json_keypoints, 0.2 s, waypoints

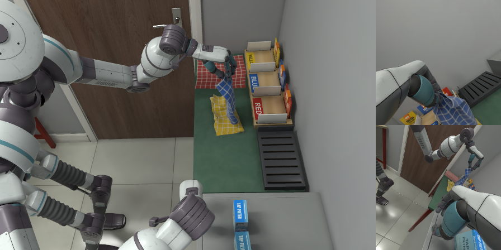R 613 -241 191, 1 0 -100, 0 100 0, 36, tips 21 30 153, 30 86 154, 6 86 155. L 745 247 290, 43 -3 -90, -90 8 -43, 0, tips 17 -45 154, 26 -61 154, 6 -60 154. Base. Camera 689 -649 1125, -8 62 -78, 100 3 -8
{"right": {"points": [612.3, -240.7, 310.5, 612.9, -268.5, 190.5, 613.1, -212.7, 190.6], "thumb": [21.2, 29.9, 153.0], "index": [29.7, 85.8, 154.1], "middle": [6.1, 86.4, 154.6]}, "left": {"points": [693.2, 250.4, 398.1, 735.6, 248.0, 285.3, 753.6, 246.4, 293.9], "thumb": [17.3, -45.2, 154.0], "index": [25.9, -61.1, 154.1], "middle": [5.8, -60.1, 154.1]}, "base": [0.0, 0.0, 0.000]}

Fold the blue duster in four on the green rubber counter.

{"right": {"points": [611.7, -241.3, 311.2, 612.5, -269.6, 191.1, 612.6, -212.6, 191.2], "thumb": [21.3, 29.9, 153.1], "index": [29.5, 86.2, 154.4]}, "left": {"points": [697.0, 279.1, 397.8, 739.9, 275.3, 285.3, 757.8, 273.6, 294.0], "thumb": [24.5, -74.2, 143.1], "index": [29.1, -45.7, 147.0], "middle": [6.6, -52.8, 150.2]}, "base": [0.0, 0.4, 0.000]}
